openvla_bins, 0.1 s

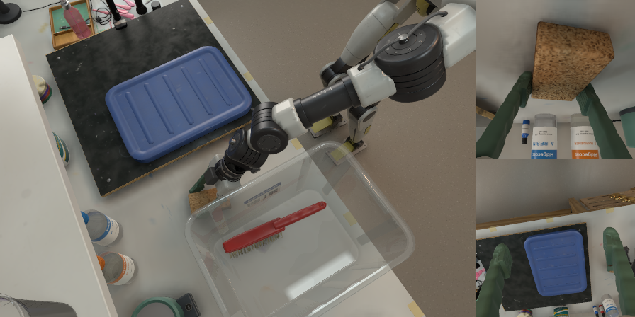R 126 -479 639, 4 40 91, 49 79 -37, 124. L -105 120 877, -52 57 64, 30 82 -48, 61. Camera 839, -4 -40 -91

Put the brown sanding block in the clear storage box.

128 128 128 128 128 128 255 128 120 111 128 128 128 106
